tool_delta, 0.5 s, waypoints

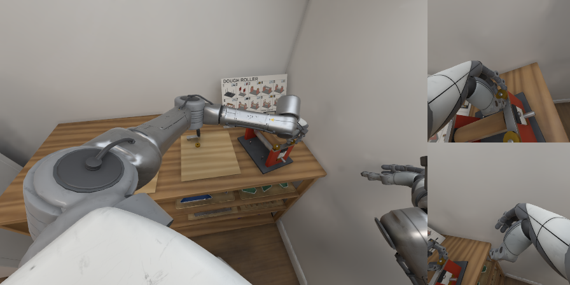R 464 382 239, -11 70 70, 99 1 15, 50, tips 13 18 134, 25 84 135, 6 84 136, -11 84 132. L 358 522 497, 0 100 0, -86 0 -51, 16, tips 16 -33 133, 33 -64 135, 8 -67 135, -11 -47 60. Base. Head 36 47. Camera 689, 0 73 68, 100 0 0

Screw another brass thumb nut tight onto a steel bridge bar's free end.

R500500499500500500499t500500500i500500500m500500500r500500500 L502501500500500534486t504459480i489521490m497521489r500500500 B500500500 E499500
